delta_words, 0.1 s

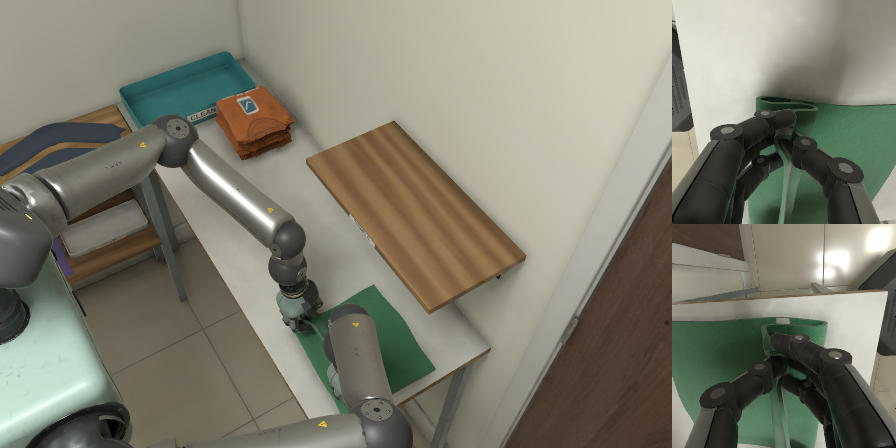R 51 1309 595, 12 99 8, -84 14 -52, 2, tips 0 -9 145, 23 -3 145, 0 11 149, -23 3 146. L -61 1310 770, 12 99 7, 83 -14 53, 2, tips 0 6 145, 23 1 144, 0 -13 149, -23 -2 145. Base. Camera 2130, 1 78 62, 100 -1 0

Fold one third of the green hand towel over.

R right 2 down 9 tipnear 1 tipleft 1 close 2t500512494i500497499m500488495r500496498 L down 9 away 2 tipleft 1 close 2t500485493i500500500m500513495r500504498 B500500500
